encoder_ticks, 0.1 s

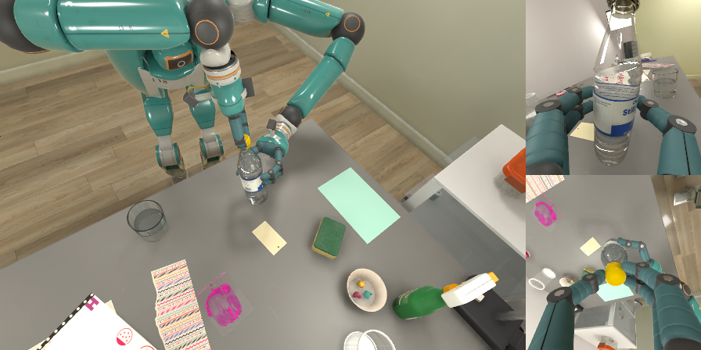R joints 135 30 -79 72 102 -82 -98, 550 110 247, 18 18 -97, -97 18 -15, 21, tips 0 -18 145, 12 19 146, -12 21 147. L joints 83 80 -90 117 -79 -37 -130, 571 139 124, 72 -70 1, -67 -70 -25, 52, tips 0 37 145, 12 -31 146, -12 -32 146. Torso joints 382. Camera 910 -1 690, -49 24 -84, 31 95 9
3579,2390,1153,2871,3206,1116,934,21,0,-18,145,12,19,146,-12,21,147,2995,2964,1019,3375,1148,1622,574,52,0,37,145,12,-31,146,-12,-32,146,382

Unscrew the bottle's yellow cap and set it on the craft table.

3566,2384,1181,2867,3183,1096,648,6,0,8,132,12,-1,139,-12,-1,138,2996,2964,1019,3375,1149,1622,574,37,0,19,142,12,-18,144,-12,-18,144,382
